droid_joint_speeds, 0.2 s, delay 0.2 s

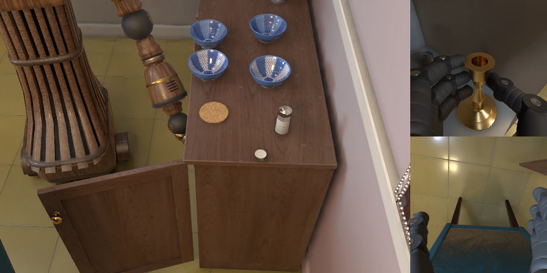R joints 26 0 88 0 -114 -90, 579 -237 326, 0 0 -100, 0 100 0, 126, tips 0 -75 145, 23 74 147, 0 74 147, -23 74 147. L joints 3 18 39 35 32 84, 523 531 98, 88 41 -24, 42 -91 0, 18, tips 0 18 144, 23 -23 147, 0 -18 146, -23 -14 146. Torso joints 618. Camera 1303 355 1236, -64 11 -76, 18 98 -1

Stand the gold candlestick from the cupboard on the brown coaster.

[0.00, 0.00, -0.01, 0.00, 0.00, 0.00, 0.00, 0.000, 0.000, 0.000, 0.000, 0.000, 0.000, 0.000, 0.000, 0.000, 0.000, 0.000, 0.000, -0.18, 0.03, 0.37, 0.34, -0.14, -0.32, 0.98, 0.000, -0.011, -0.004, 0.000, 0.009, -0.004, 0.000, 0.007, -0.001, 0.000, 0.007, -0.004, 0.000]
